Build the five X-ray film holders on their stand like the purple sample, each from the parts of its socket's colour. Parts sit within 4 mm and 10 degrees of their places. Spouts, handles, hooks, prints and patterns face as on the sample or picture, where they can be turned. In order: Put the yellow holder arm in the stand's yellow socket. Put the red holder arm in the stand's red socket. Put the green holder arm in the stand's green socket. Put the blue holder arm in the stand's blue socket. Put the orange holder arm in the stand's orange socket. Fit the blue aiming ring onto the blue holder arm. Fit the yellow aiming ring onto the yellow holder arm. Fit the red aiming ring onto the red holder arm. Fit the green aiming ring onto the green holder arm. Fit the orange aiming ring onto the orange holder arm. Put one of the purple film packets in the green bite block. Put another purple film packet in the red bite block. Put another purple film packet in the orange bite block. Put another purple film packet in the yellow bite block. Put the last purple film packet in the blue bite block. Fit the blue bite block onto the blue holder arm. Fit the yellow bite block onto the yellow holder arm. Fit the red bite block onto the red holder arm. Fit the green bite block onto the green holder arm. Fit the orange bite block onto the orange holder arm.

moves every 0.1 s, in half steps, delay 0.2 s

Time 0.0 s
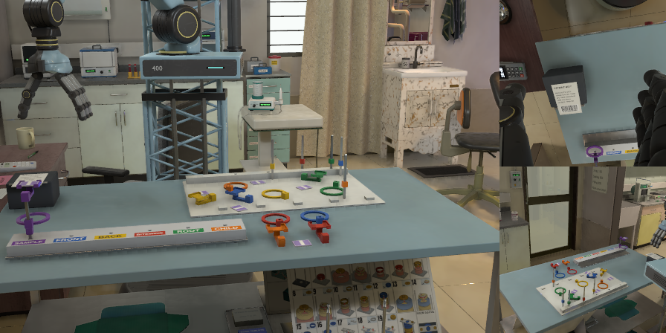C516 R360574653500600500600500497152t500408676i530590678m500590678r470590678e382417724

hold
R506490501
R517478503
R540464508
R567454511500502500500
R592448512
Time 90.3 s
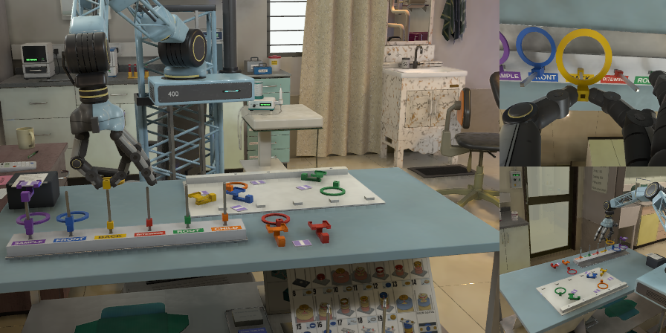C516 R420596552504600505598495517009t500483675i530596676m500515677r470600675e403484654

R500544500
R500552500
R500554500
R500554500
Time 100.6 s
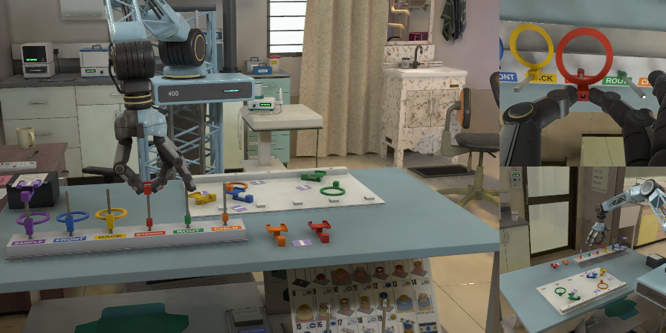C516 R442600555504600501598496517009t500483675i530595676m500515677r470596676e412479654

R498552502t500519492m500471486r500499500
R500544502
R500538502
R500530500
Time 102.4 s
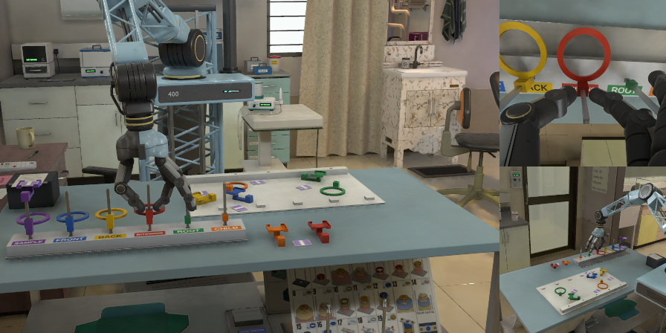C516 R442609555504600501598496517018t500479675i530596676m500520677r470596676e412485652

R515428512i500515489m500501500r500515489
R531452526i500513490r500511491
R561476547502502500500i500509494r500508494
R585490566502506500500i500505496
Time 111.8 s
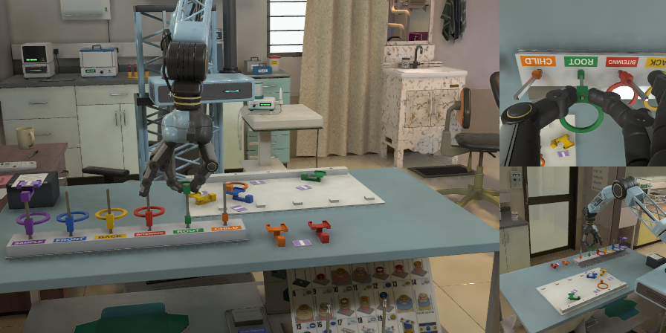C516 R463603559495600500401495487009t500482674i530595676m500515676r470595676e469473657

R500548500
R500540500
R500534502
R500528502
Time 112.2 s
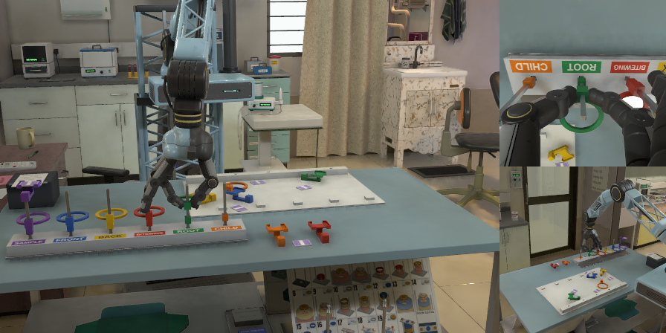C516 R463611559495600500401495487009t500482674i530595676m500515676r470595676e469477655

R500520500
R502512500
hold
hold
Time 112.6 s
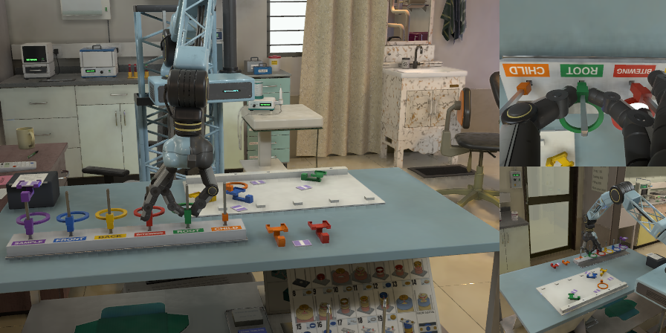C516 R463615559495600500401495487009t500482674i530595676m500515676r470595676e469480653

R500508502
hold
Rt500515494m500477490
R500504500t500505498m500492497
R500502500t500499500m500500501
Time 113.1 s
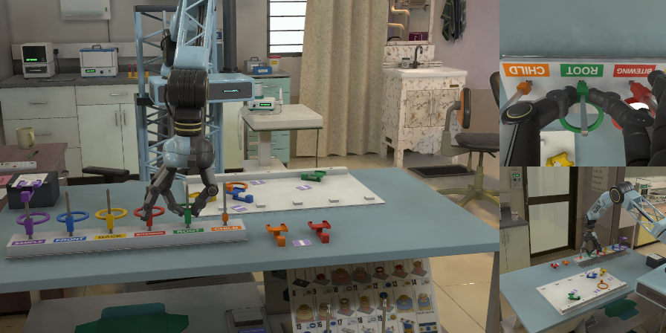C516 R463615559495600500401495487009t500482674i530595676m500515676r470595676e469480653

Rm500501500
R502500502t500499500
R502492502t500499500m500500499
R500480500t500497500m500502499
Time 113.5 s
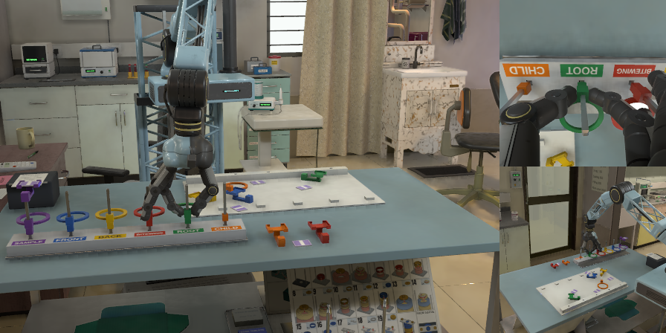C516 R463615559495600500401495487013t500480674i530595676m500517677r470595676e469480653

R500460500t500496500m500503499
R500444500
R500428502t500497500i500513493m500504501r500514493
R501422510t500497501i500519490m500504502r500519489
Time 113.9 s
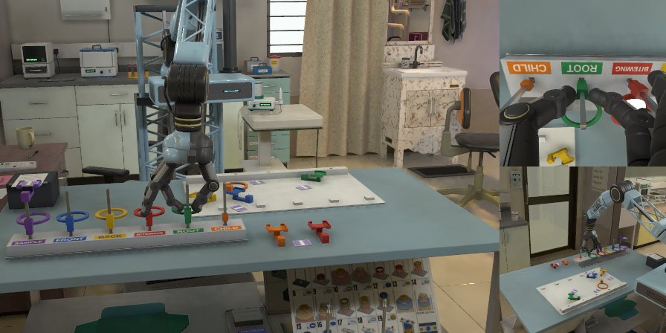C516 R463611559495600500401495487017t500478674i530595676m500518676r470595676e469477655

R510434539500502500500i500519489r500523486
R520458575500506500500t500498501i500514490m500502501
R527482605500510500500m500502501r500511491
R531498620502516500500i500506495r500506495
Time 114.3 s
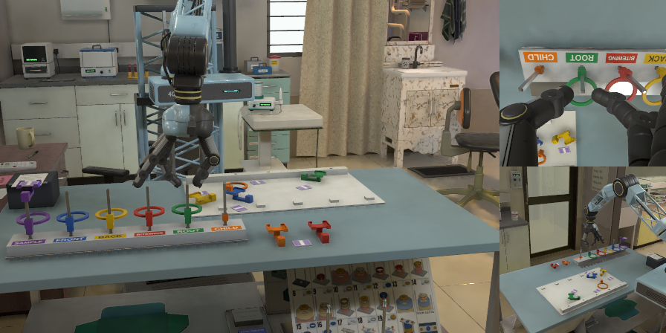C516 R464596562495600500401495487024t500475675i530613667m500523677r470612667e469467661

R531510626502520500500
R531516626502520500500
R531522626502520500500i500505496r500504496
R531526624500522500500i500505496r500502498
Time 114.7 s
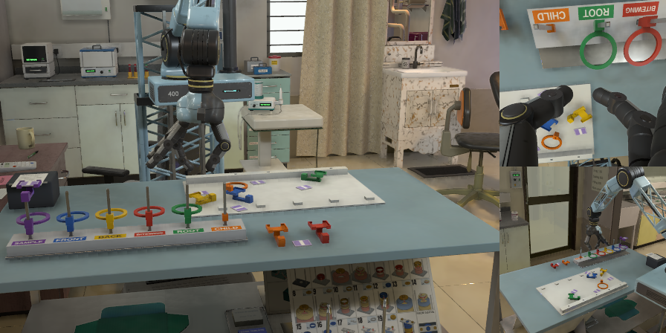C516 R470595586496600500400496498027t500474675i530616665m500524678r470621660e475452675

R531532622500522500500i500505496r500502498
R529534620502522500500i500505495r500504497
R530538618502524500500i500504496
R528542616500522500500i500504496r500502498
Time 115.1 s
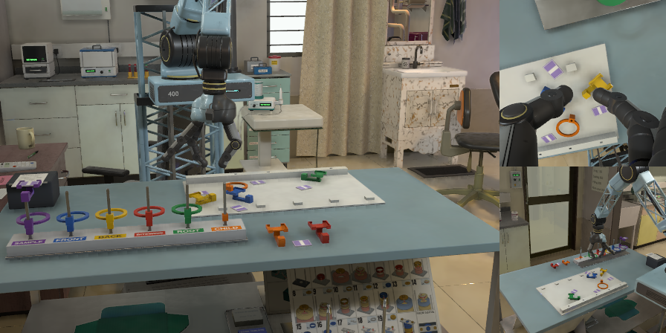C516 R478601615496600500401496515027t500474676i530621660m500524678r470622659e482442689

R526548609500520500500
R524552597502518498500
R517550568502514498500
R510540539500508500500
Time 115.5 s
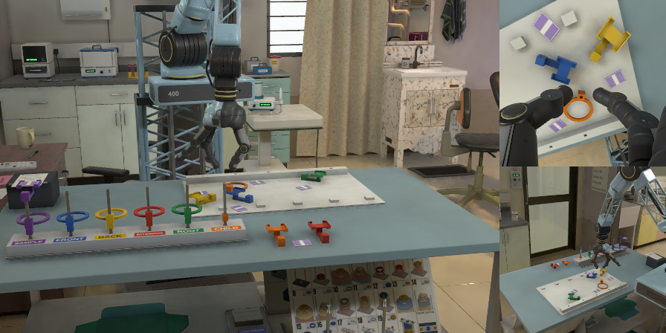C516 R483609636496600500404496529027t500474676i530621660m500524678r470625657e486441695

R504522517500504500500i500505496
R502508504
hold
Ri500501499
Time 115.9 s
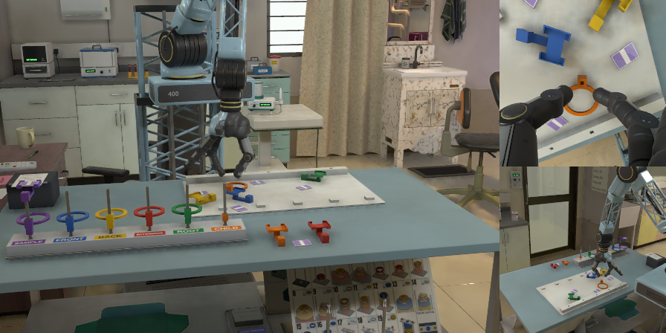C516 R485617646497600500407497536027t500474676i530623659m500524678r470625657e489443693

R500502500
R500516500
R498530500
R498540498
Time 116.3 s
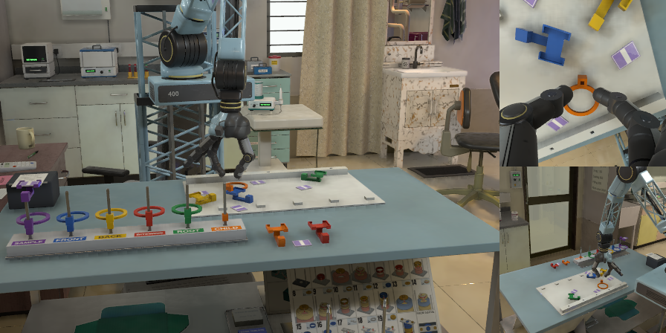C516 R485618646497600501407497536027t500474676i530625656m500524678r470625657e489443693

R498540498500500498500
R500534500
R500522498
R502510500
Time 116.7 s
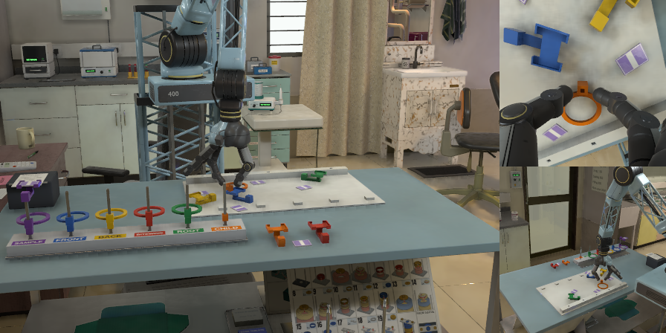C516 R485626646497600501407497536027t500474676i530625656m500524678r470625657e489449685

hold
R498502500t500498501
hold
Rt500500501m500498500
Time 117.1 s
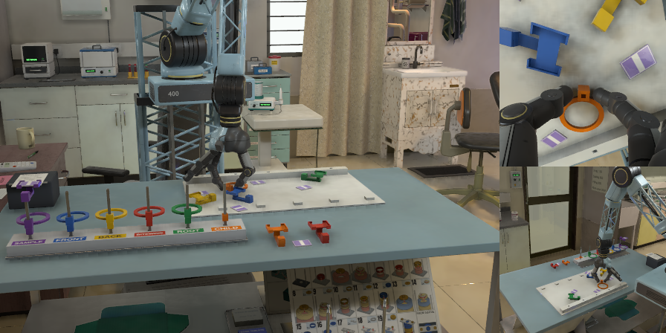C516 R485628646497600501407497536026t500475675i530625656m500524678r470625657e488450684

R498504500t500504501m500495500
Rt500508501
Rt500505500m500495500
R496506502t500506500m500494500
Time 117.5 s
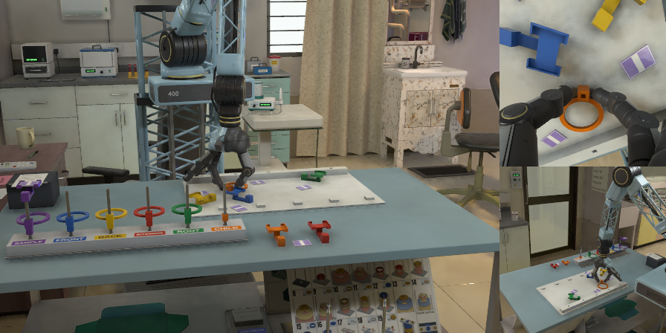C516 R485628646498600501407498536025t500475676i530625656m500523678r470625657e488450684

Rt500505500
R498504502t500504499i500499501m500495498r500499501
R498498500t500512495i500495504m500483492r500495505e504500504
R498488498t500519491i500493506m500472486r500493506e503494510
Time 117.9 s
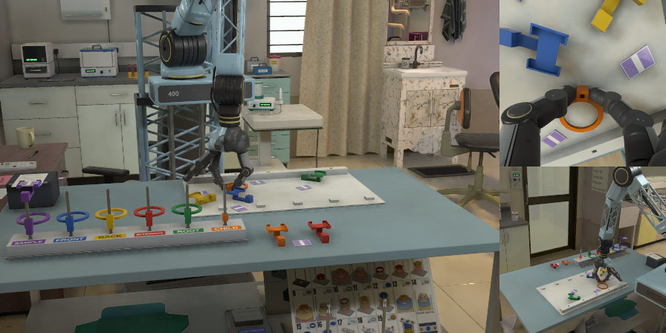C516 R485628646498600501407498536014t500480676i530625656m500517679r470625657e487450684

R499474488502498502500t500519492i500493506r500493506e502486516
R501462474500494502500t500519492i500492506m500473487r500492506e502482520
R500454448500490500500i500492506m500472486r500492506e498484518
R500446428500486500500i500492506r500492506e493488511
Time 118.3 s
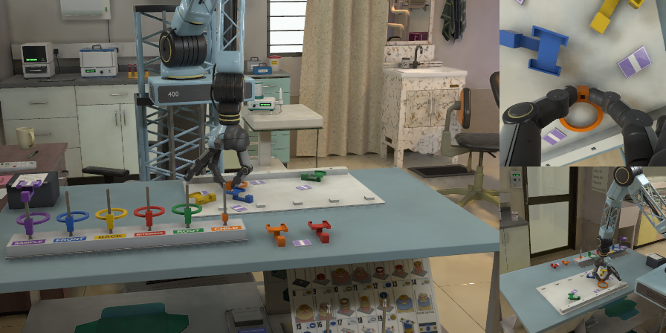C516 R485625645497600501407497535010t500482675i530619662m500515677r470619662e487448685

R500442407500484500500i500492505r500492505
R501444398500482500500i500492505r500492505
R499446393500482500500i500492505
R500450391500480500500i500492504r500494503
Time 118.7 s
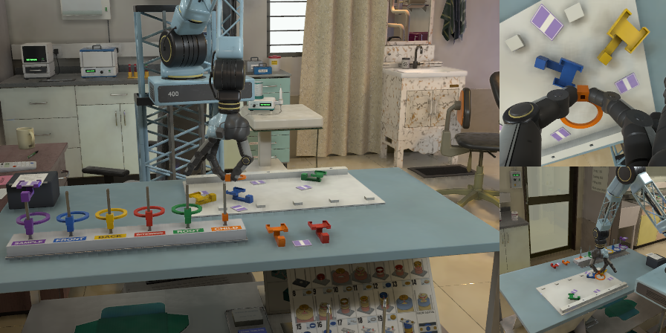C516 R485614631497600501404497527009t500483675i530610668m500515677r470610669e486445688

R500452391500480500500
R500454391500480500500i500496502r500495502
R500456389498480500500i500495502r500495502
R500460389498480500500r500495502
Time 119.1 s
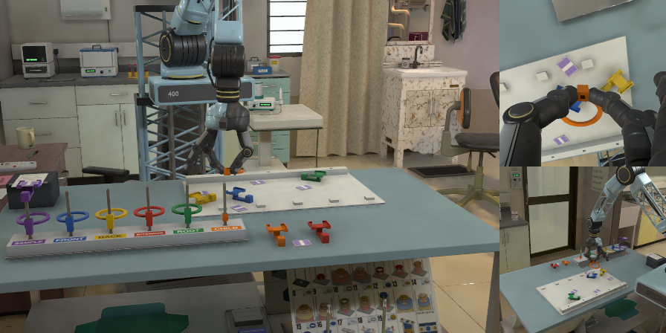C516 R485602605497600501401497511009t500483675i530599674m500515677r470601674e483449682

R500464387498480500500
R500468387500480498500
R499474393500480498500
R498484403498482500500
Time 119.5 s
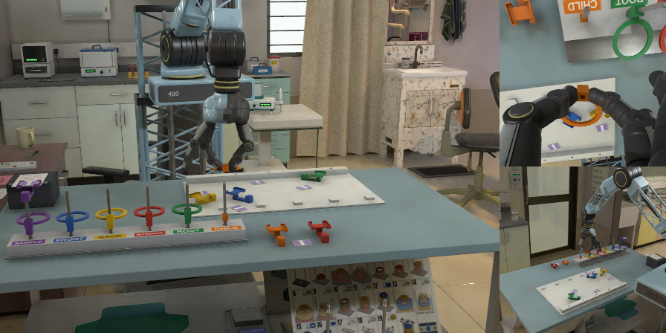C516 R485594582497600500400497496009t500483675i530595676m500515677r470596675e480457672

R502498430498488500500
R503510456498492500500
R500510480
R499504494
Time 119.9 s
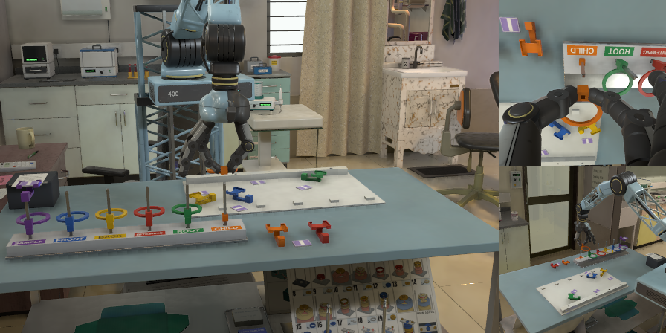C516 R485591565497600501401497485009t500483675i530595676m500515677r470596676e478465665

hold
hold
R502506498513500505500
R502514498527500509500
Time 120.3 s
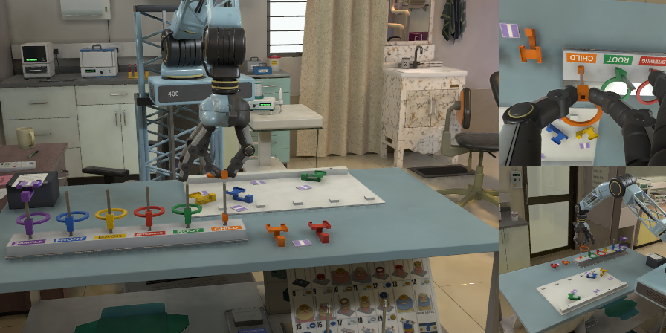C516 R485593563497600500401497484009t500483675i530595676m500515677r470596676e478468663

R502520496523500509500
R500516498
R500508502
R500510502
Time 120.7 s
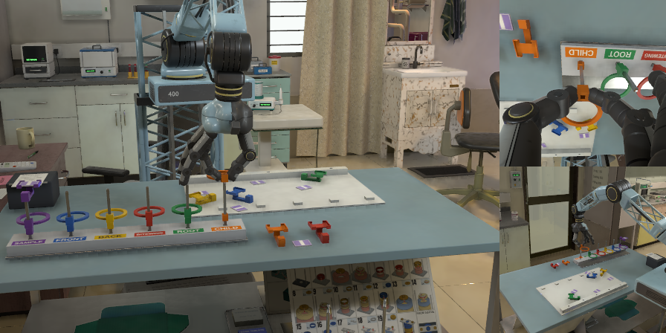C516 R485595562492599513402494483009t500483675i530595676m500515677r470596676e479477658

R500510500
hold
hold
R500498500
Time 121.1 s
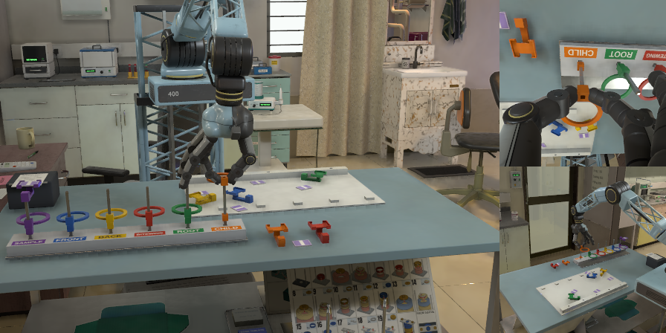C516 R485597563492599513402494483009t500483675i530595676m500515677r470596676e480478657

R500494500
R500488500
R500484500
R500484500
